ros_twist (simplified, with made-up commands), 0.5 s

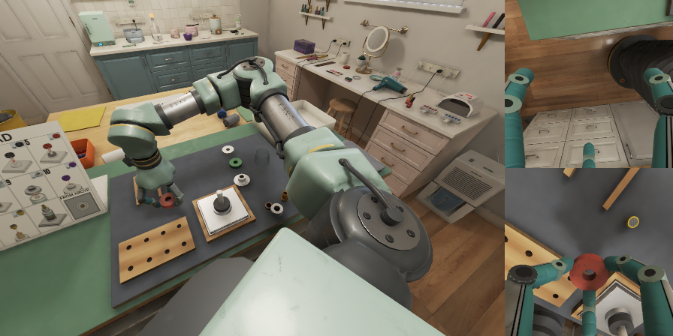R 478 -165 90, 1 0 -100, -27 -96 0, 44, tips 0 -30 146, 26 15 147, -25 15 146. L 366 356 261, 0 0 -100, 0 -100 0, 142, tips 0 82 147, 71 -41 147, -71 -41 147. Base. Head -51 45. Camera 77 -62 553, 44 -55 -71, -77 -63 0

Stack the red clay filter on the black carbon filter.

right_twist: {linear: {x: -0.151, y: -0.123, z: 0.110}, angular: {x: 0.00, y: 0.00, z: 0.00}}
right_gripper: {position: 0.029}
right_thumb: {thumb_x: 0.000, thumb_y: 0.000, thumb_z: 0.000}
right_index: {index_x: 0.000, index_y: 0.000, index_z: 0.000}
right_middle: {middle_x: 0.000, middle_y: 0.000, middle_z: 0.000}
left_twist: {linear: {x: 0.000, y: 0.000, z: 0.000}, angular: {x: 0.00, y: 0.00, z: 0.00}}
left_gripper: {position: 0.142}
left_thumb: {thumb_x: 0.000, thumb_y: 0.000, thumb_z: 0.000}
left_index: {index_x: 0.000, index_y: 0.000, index_z: 0.000}
left_middle: {middle_x: 0.000, middle_y: 0.000, middle_z: 0.000}
cmd_vel: {linear: {x: 0.000, y: 0.000}, angular: {z: 0.000}}
head: {pan: 0.00, tilt: 0.00}
